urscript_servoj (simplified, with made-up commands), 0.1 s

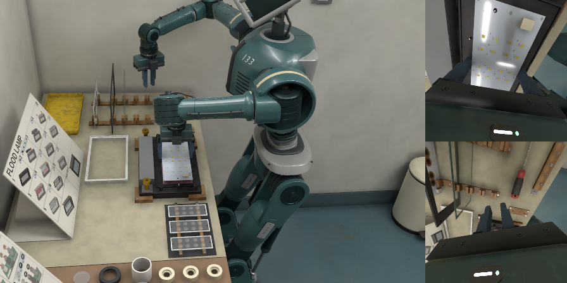R joints 81 75 -92 110 84 -81 100, 401 -368 178, 1 -1 -100, -90 -44 -1, 20. L joints 84 -4 -120 95 -99 61 13, 314 -69 51, 0 0 -100, -100 0 0, 99. Torso joints 454. Base. Camera 428 1299 1124, -14 -79 -59, -99 13 7
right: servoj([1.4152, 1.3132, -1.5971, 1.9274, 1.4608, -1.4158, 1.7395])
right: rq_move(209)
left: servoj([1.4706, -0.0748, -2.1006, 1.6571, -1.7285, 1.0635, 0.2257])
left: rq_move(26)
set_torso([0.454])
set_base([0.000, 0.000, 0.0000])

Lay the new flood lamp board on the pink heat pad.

left: servoj([1.4602, -0.0787, -2.1082, 1.6465, -1.7363, 1.0578, 0.2246])
left: rq_move(54)
set_base([0.000, 0.000, -0.0002])
